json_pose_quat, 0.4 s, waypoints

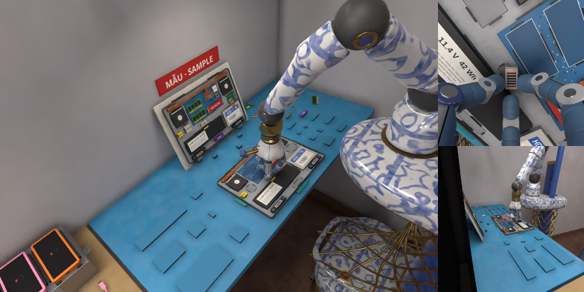R 384 241 37, 1 0 -100, 47 -88 0, 15, tips 0 -16 147, 13 8 147, -13 8 147. Base. Camera 4 794 775, 56 -49 -67, -74 -67 -12
{"arm": {"position": [0.384, 0.241, 0.037], "rotation": [0.000, -0.970, -0.241, -0.003], "gripper": 0.015, "thumb": [0.000, -0.016, 0.147], "index": [0.013, 0.008, 0.147], "middle": [-0.013, 0.008, 0.147]}, "base": [0.000, 0.000, 0.000]}

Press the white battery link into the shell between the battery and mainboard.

{"arm": {"position": [0.384, 0.241, 0.032], "rotation": [0.000, -0.970, -0.242, -0.003], "thumb": [0.000, -0.015, 0.147], "index": [0.013, 0.007, 0.147], "middle": [-0.013, 0.007, 0.147]}}
